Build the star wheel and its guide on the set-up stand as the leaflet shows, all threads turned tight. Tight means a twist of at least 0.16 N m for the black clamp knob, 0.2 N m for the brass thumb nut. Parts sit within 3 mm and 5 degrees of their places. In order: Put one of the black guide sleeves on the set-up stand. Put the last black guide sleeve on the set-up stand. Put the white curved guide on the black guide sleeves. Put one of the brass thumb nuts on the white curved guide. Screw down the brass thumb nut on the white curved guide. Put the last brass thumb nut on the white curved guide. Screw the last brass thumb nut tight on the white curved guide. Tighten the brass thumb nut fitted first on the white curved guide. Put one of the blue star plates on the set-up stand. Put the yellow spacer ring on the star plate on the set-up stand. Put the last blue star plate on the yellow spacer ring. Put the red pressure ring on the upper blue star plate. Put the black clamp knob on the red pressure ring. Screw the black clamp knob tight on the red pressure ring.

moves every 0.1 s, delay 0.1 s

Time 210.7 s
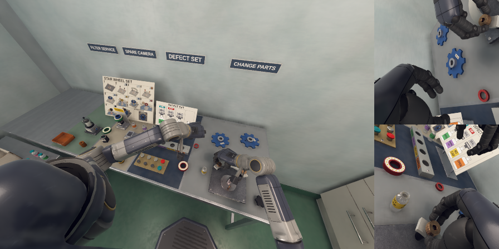C547 R542655326493599510438488577021t515529624i524564625m506564625r490540566l479540559e575630230 L509629354492583556401500487035t515478625i524428625m507428625r490460566l479461560e414604305

Rt503529488i498487495m499488494r500500497
Rt503526490m499488495l501500497
Rt503522492m500489496r500500497
Rt503522492r500500497l501501498
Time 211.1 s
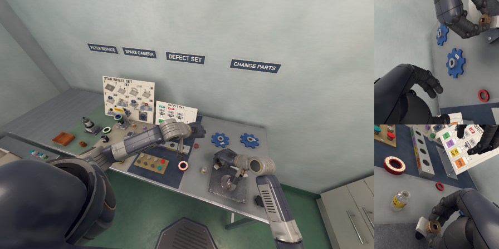C547 R543655326493599509438488577016t515532623i524563625m505563624r490540563l479540557e575630230 L509629355492582556401500487035t515478625i524428625m507428625r490460566l479461560e414604305

Rl500500498
Rr500500497l500500498
R499499499500505500500l500500498
R499499499500511501500r499501497l500501498
